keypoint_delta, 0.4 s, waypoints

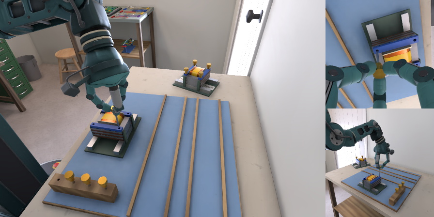R -133 301 370, -5 100 9, -52 -10 85, 12, tips 0 -14 151, 12 7 151, -13 7 151. Base. Camera 455, -2 64 77, 100 3 0

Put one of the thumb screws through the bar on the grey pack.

R499505501495499508506502488t500520489i477487484m524486483 B500500500
